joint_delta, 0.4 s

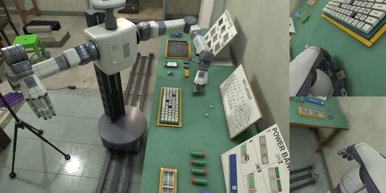R joints -44 84 91 104 92 -100 9, 383 -523 310, 0 0 -100, 100 0 0, 96, tips 15 -12 123, 21 106 124, 4 106 125, -13 107 122, -28 104 102. L joints 87 73 -101 103 111 -47 -42, 506 309 6, 0 0 -100, -50 87 0, 14, tips 17 -27 107, 17 -67 108, 6 -43 74, -10 -40 66, -22 -39 60. Torso joints 602. Camera 1094 -559 896, -58 44 -68, 62 78 -2

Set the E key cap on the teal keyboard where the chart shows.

L491499497501493513505493t500495500i500505500m500500500r500500499l500500499
